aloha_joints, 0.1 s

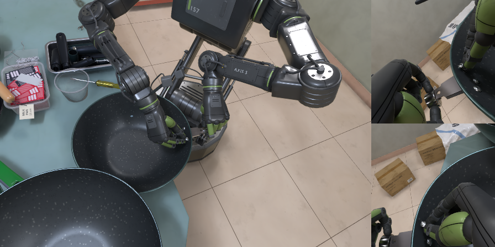R joints 68 15 -76 81 82 -46 55, 487 148 101, -44 63 -64, 89 41 -21, 0, tips 15 42 124, 17 54 126, 7 44 72, -10 40 64, -21 39 58. L joints 96 35 -117 132 43 -110 138, 419 200 85, 21 17 -96, -74 -61 -27, 12, tips 16 -28 107, 17 -65 108, 6 -45 63, -10 -43 56, -22 -42 51. Torso joints 275. Camera 849 244 750, -53 -15 -83, -48 86 16
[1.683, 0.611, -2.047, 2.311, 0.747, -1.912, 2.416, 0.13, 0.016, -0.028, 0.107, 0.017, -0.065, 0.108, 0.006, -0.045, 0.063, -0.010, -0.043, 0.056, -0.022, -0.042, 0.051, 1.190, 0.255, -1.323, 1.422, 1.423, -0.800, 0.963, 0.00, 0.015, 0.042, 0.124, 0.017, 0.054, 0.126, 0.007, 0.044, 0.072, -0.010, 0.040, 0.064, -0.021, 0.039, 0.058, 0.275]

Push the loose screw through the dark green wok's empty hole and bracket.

[1.684, 0.611, -2.047, 2.312, 0.748, -1.913, 2.416, 0.00, 0.016, -0.029, 0.106, 0.019, -0.057, 0.104, 0.006, -0.045, 0.064, -0.010, -0.043, 0.056, -0.022, -0.042, 0.052, 1.188, 0.256, -1.325, 1.425, 1.421, -0.799, 0.965, 0.00, 0.016, 0.044, 0.124, 0.017, 0.051, 0.125, 0.007, 0.044, 0.071, -0.010, 0.041, 0.063, -0.021, 0.040, 0.057, 0.275]
